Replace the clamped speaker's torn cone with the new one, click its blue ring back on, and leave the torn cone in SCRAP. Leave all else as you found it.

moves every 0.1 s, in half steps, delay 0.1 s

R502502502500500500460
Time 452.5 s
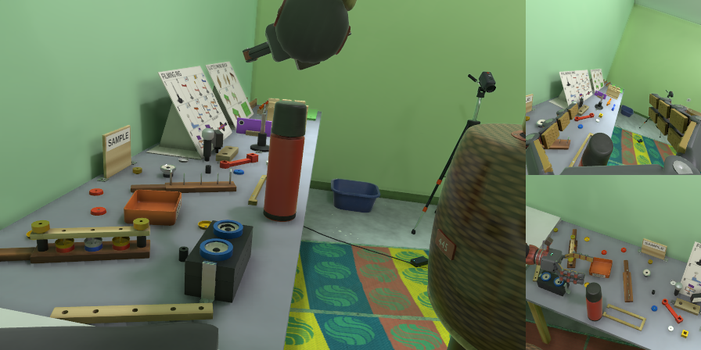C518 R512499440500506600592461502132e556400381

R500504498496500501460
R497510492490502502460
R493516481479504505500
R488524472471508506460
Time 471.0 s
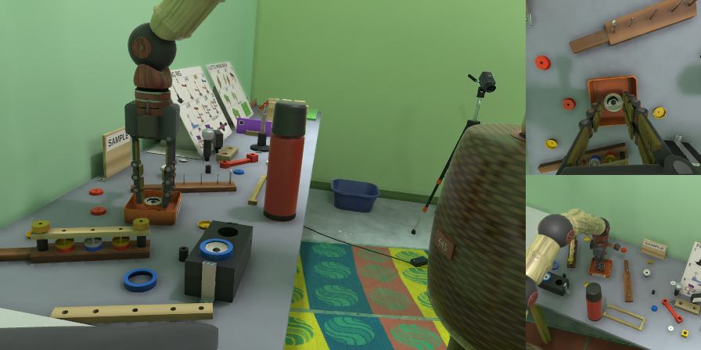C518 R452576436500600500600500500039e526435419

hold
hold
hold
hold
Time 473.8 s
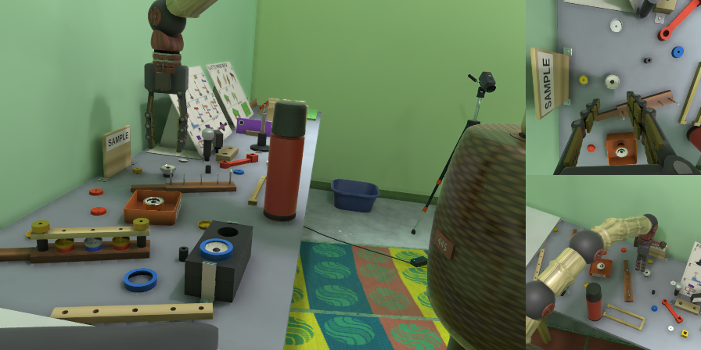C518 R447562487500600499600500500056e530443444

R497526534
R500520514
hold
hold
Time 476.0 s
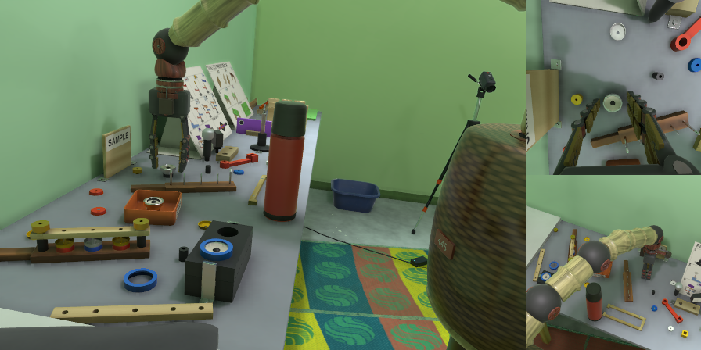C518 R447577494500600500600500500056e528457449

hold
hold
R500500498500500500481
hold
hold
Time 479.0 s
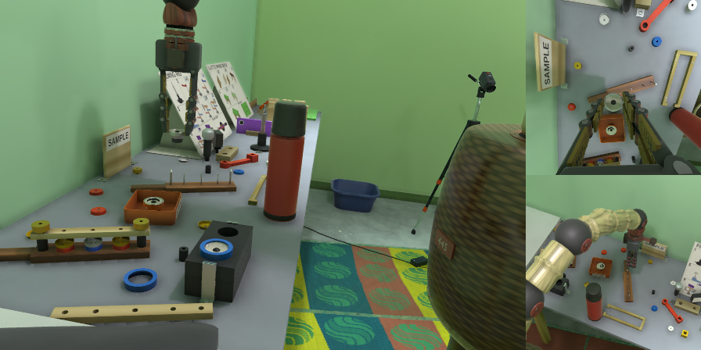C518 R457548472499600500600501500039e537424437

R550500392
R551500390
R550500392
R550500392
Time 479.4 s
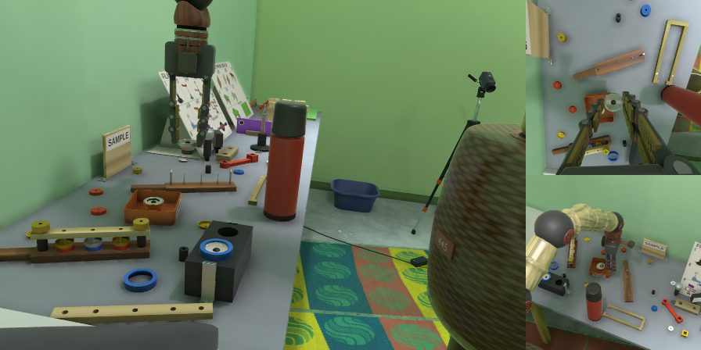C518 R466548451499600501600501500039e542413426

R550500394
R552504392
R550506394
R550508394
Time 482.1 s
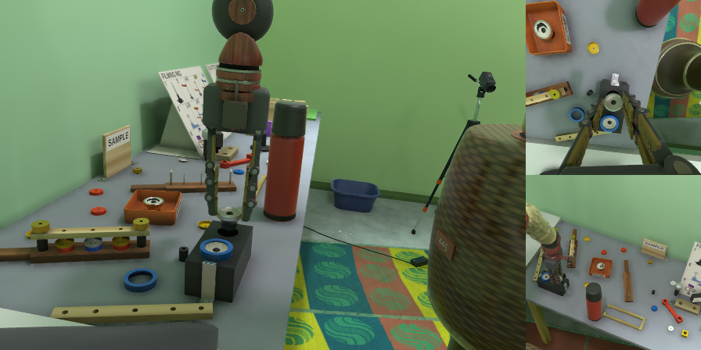C518 R491560395500600500600500500039e549404396

R502528502
R502524500
R502516502
R502510502
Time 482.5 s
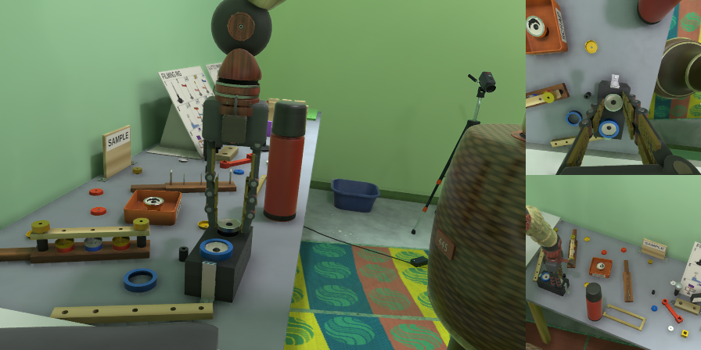C518 R491565395500600500600500500039e546408396

R502510502
R502510502
hold
hold
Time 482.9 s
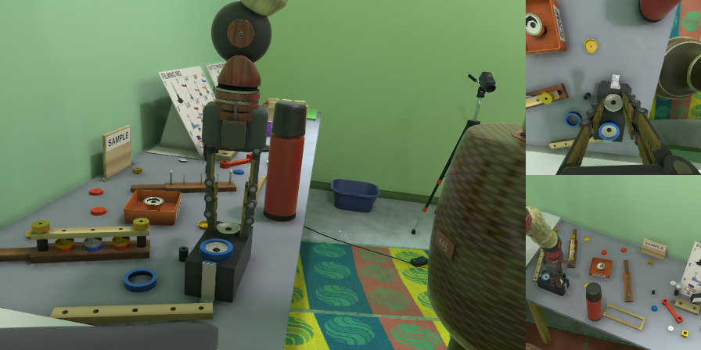C518 R491567395500600500600500500039e545409396

R502504502500500500509
hold
hold
hold
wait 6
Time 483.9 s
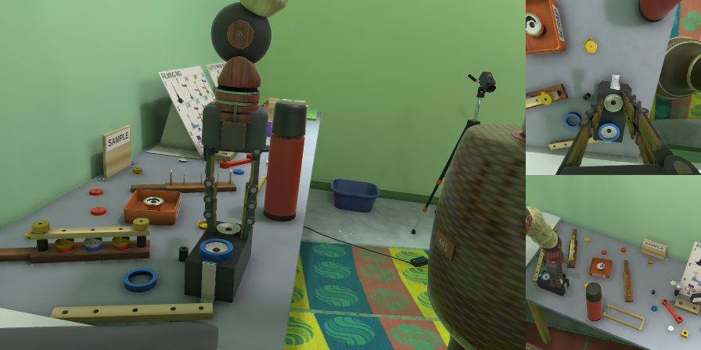C518 R491568395500600500600500500043e545409396

R504500501
hold
Re490498499
hold
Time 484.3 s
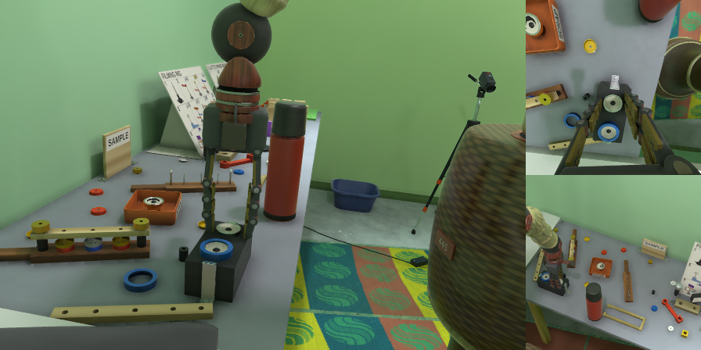C518 R491567395500600500600500500048e545409396

hold
hold
R502488500
R496476497500500500513
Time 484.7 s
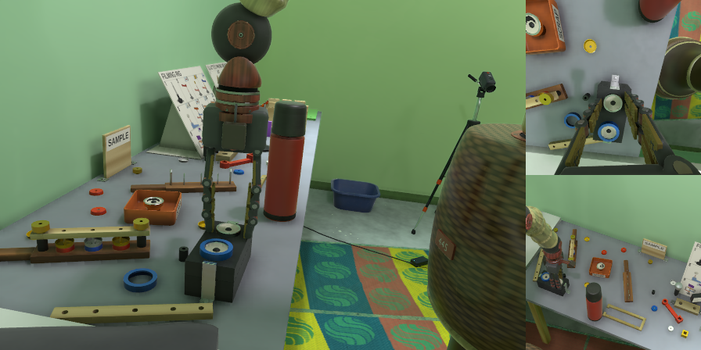C518 R491567395500600500600500500048e544409396

R476466486
R452468471
R428478457
R415490447
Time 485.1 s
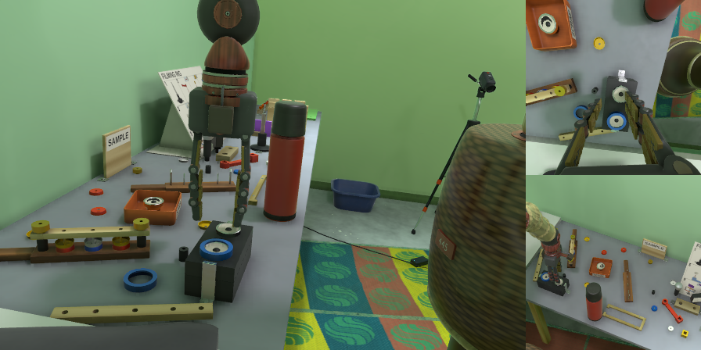C518 R485561391500600500600500500052e546406394

R409498444
R413504447
R428520457
R448538468
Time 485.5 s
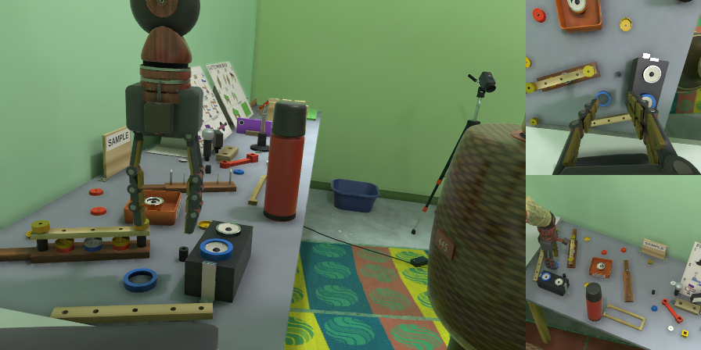C518 R467561381501600500600499500061e538414388

R472556482
R489560494
R500556500
R502542502
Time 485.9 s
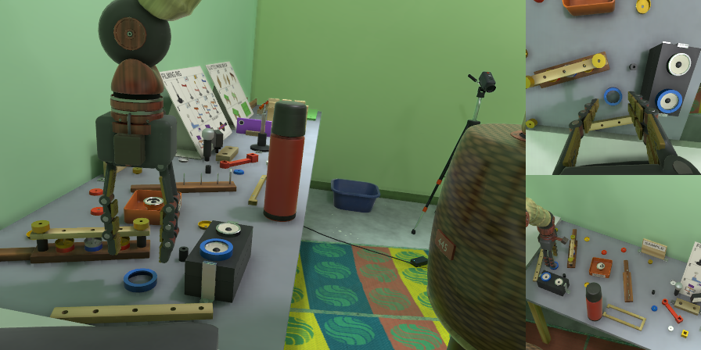C518 R461571377501600500600499500061e531424386

R504524503
hold
hold
hold
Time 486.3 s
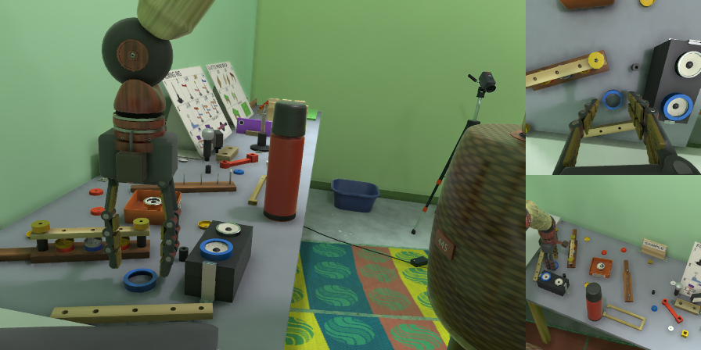C518 R461575377500600500600500500061e530427385

hold
R502518498
R503532496
R503534496
R500520500
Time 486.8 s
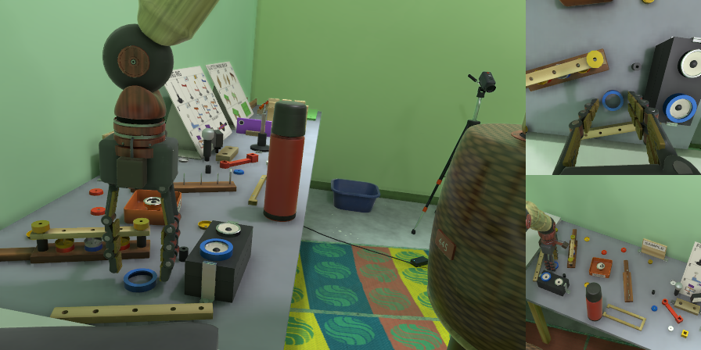C518 R462578377500600500600500500061e529430385

hold
hold
hold
R502502500
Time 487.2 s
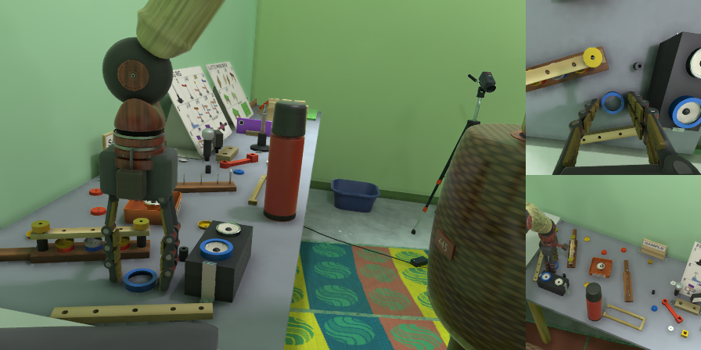C518 R462581377500600500600500500061e528431385

hold
hold
R502500502500500500476
hold
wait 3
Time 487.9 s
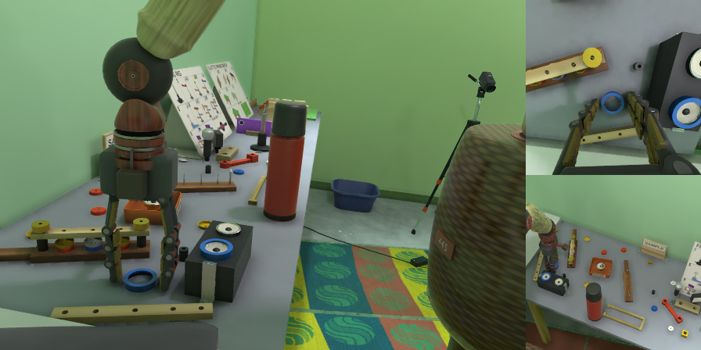C518 R462581377500600500600500500061e528431385

hold
hold
hold
hold
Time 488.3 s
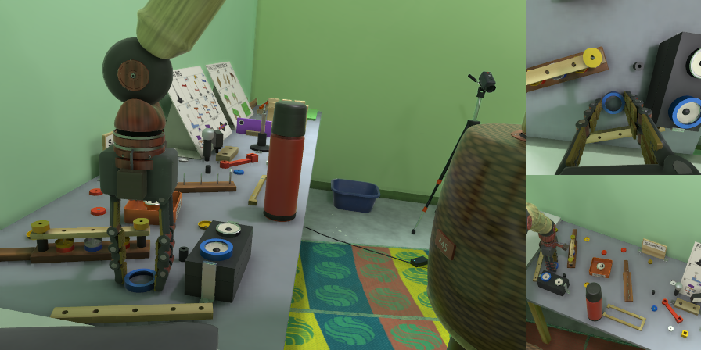C518 R462581377500600500600500500046e528431385

hold
hold
hold
R502490500
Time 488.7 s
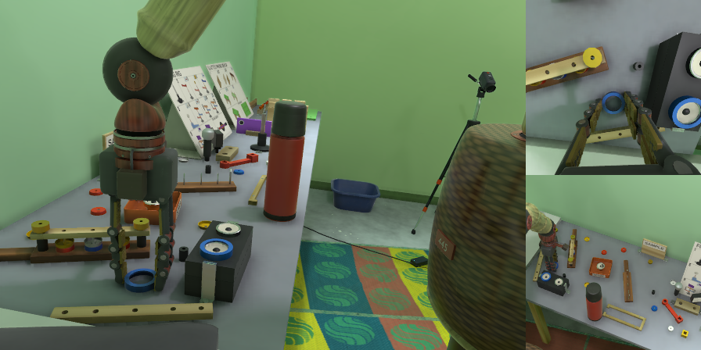C518 R462581377500600500600500500045e528431385

R502478500
R500448500
R502424502
R505402505
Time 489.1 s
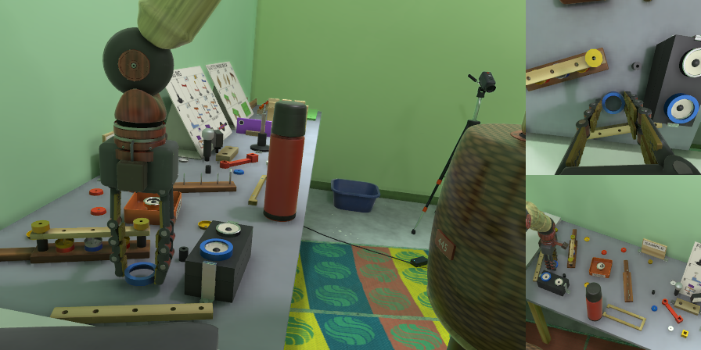C518 R462577377500600500600500500045e529428385

R519402511
R548432529
R580470550
R600500561
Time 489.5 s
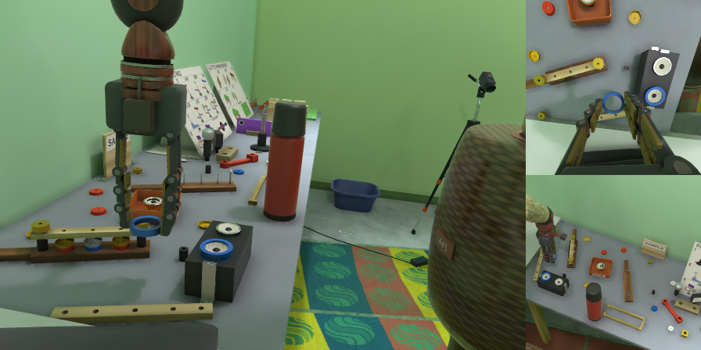C518 R465558379499600500600501500045e538414387

R598504563
R591514556
R576520548
R550528532
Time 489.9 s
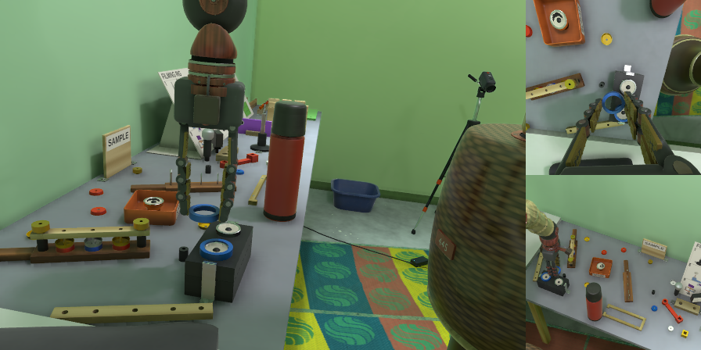C518 R484559391499600499600501500045e547406394

R528530518
R513522506
hold
R502500500
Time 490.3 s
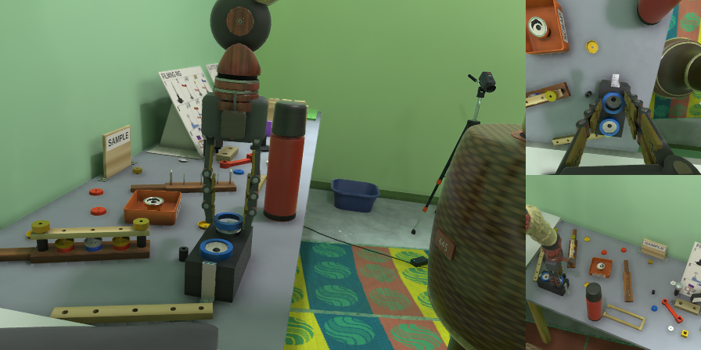C518 R491564395500600500600500500045e547407396

hold
hold
R500502502
R502506502
R501512504
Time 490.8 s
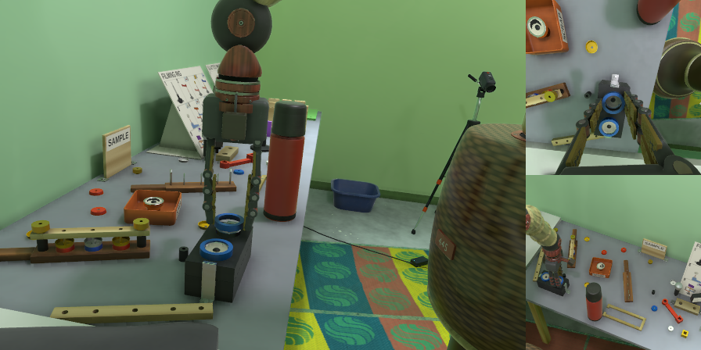C518 R491564395500600500600500500045e547407396

R504514503
R502512502
R502508500
hold
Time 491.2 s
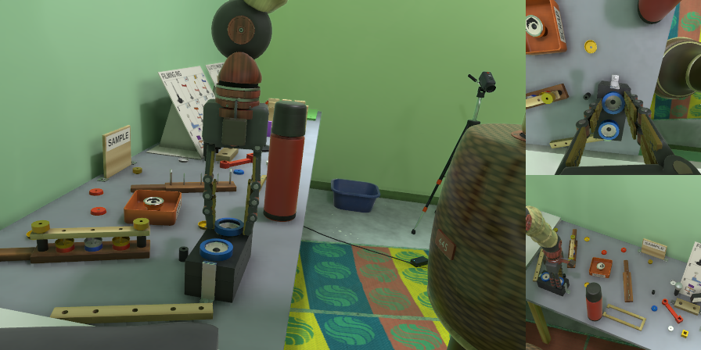C518 R491566395500600500600500500045e546408396

hold
hold
R504508503
R506514503
R506518503
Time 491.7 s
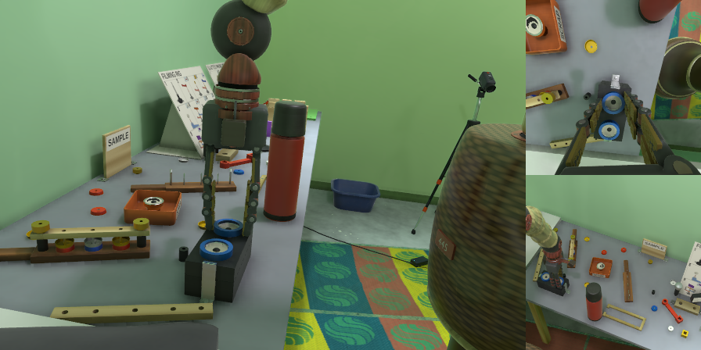C518 R491567395500600500600500500045e545408396

R506522501
R508526503
R508530503
R508530503
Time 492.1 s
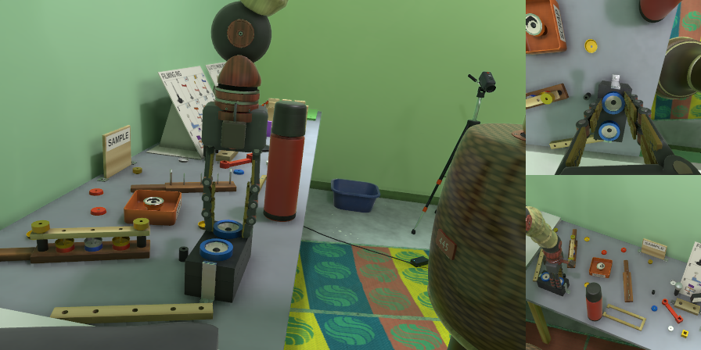C518 R491567395499600500600501500045e545409396

hold
hold
R506514503
R504504503
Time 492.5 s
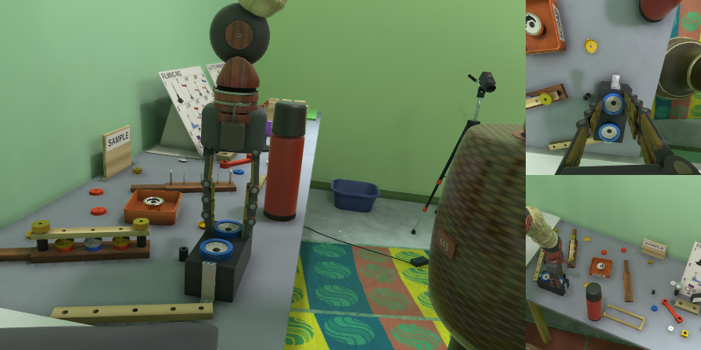C518 R491568395500600500600500500045e544409396

R504500503
R504498503
hold
hold
R502500500
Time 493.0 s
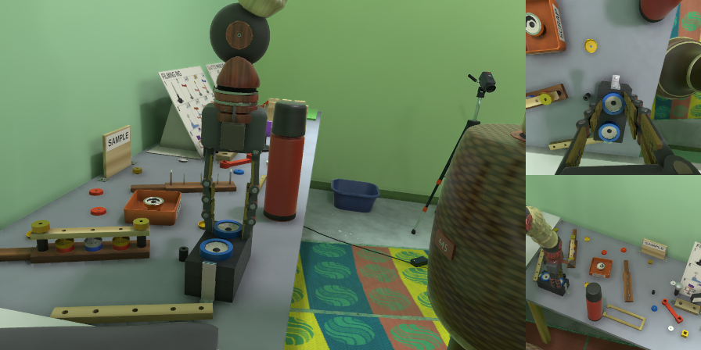C518 R491568395500600500600500500045e545409396

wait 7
R502500500500500500515
hold
hold
hold
hold
hold
hold
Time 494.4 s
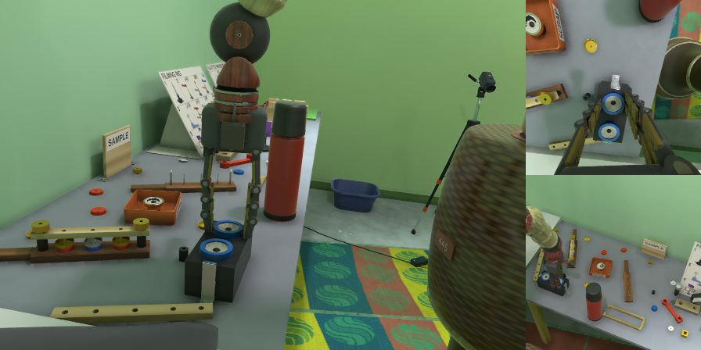C518 R491567395500600500600500500052e545409396

hold
R502498502
R502480502
R504464501502500500500
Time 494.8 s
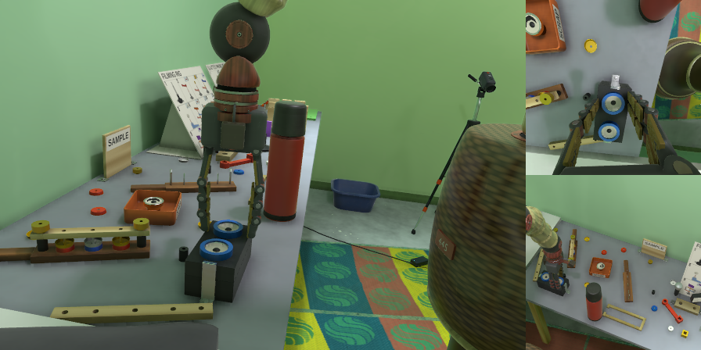C518 R491567395500600500600500500060e545409396

R505458497512496504500
R507466493521490505500
R508470489529486506500
R508472487535484507500
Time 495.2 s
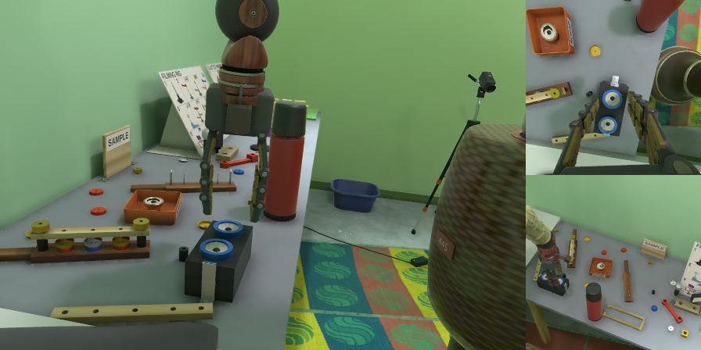C518 R492559394498600509600502505060e550404393

R510472487537484508500
R510474487537484510500
R508474489537484510500
R508474489537482508500
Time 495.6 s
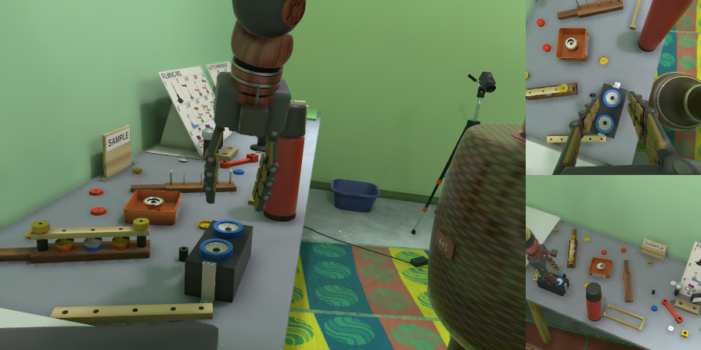C518 R493553392490594533599505516060e556401383

R508472489537482508500
R508472489537484508500
R510472489537484510500
R508472489537484510500
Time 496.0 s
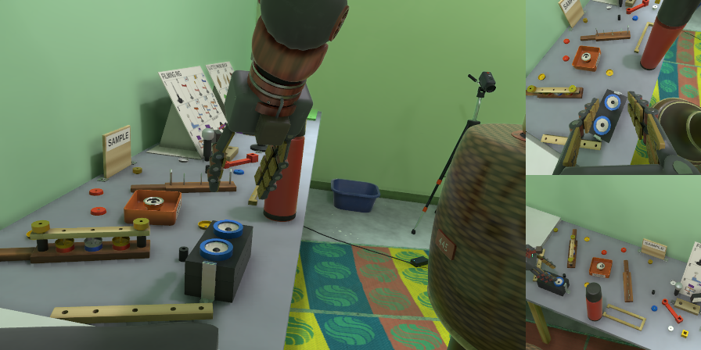C518 R494547389480582554596504529060e560403373

R510474489535484507500
R508476489533486507500
R505482493525488506500
R503490496516492504500
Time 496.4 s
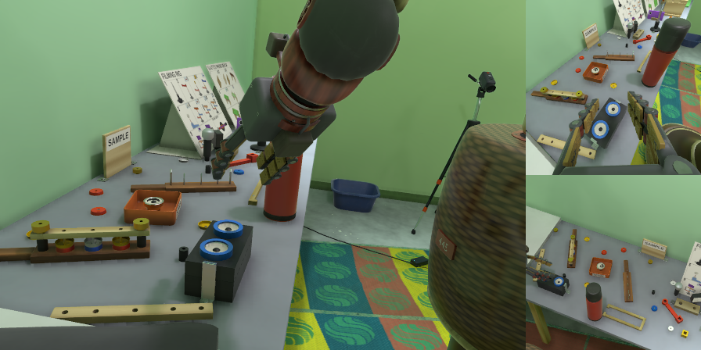C518 R495542386469565569592501540060e562406364

R502496500
R504500503502500500500
hold
hold
hold
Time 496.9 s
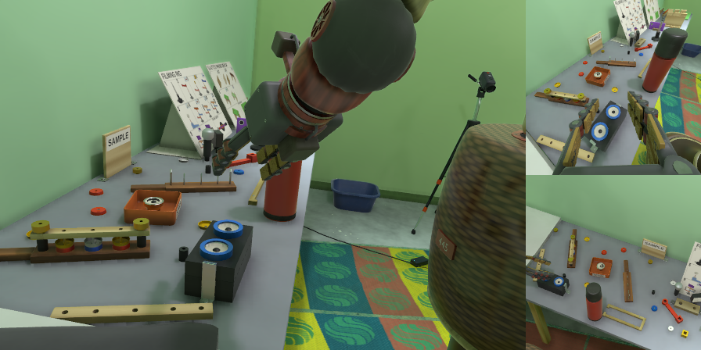C518 R496541386467562571591500542060e563407362

hold
hold
R502502502
hold
R504502503
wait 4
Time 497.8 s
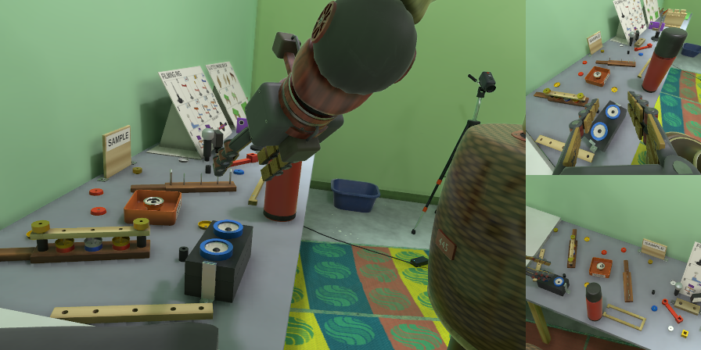C518 R496541386467562571591500542060e562407362

hold
hold
hold
hold
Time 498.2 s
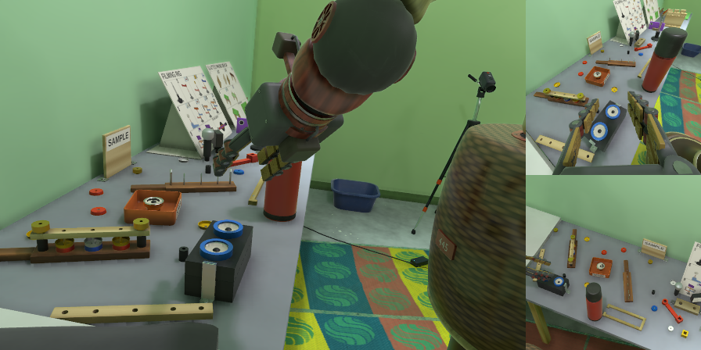C518 R496541386467562571591500542060e562407362

hold
hold
hold
hold
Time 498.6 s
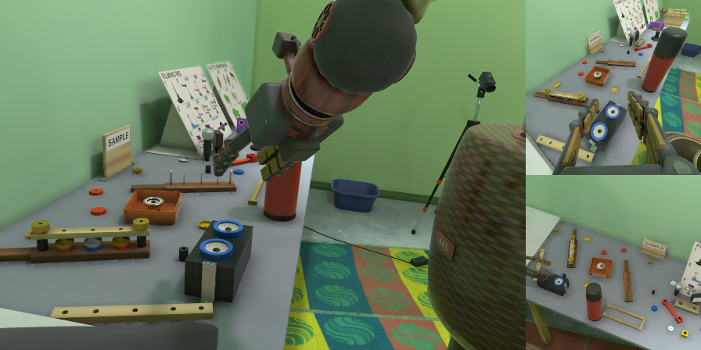C518 R496541386467562571591500542060e562407362

done
